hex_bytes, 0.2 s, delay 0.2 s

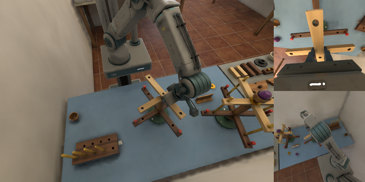R 125 529 283, -18 94 29, -85 0 -52, 29. Base. Camera 799, -4 84 54, 100 5 0

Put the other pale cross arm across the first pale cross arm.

8107FD818800800800FED800800800
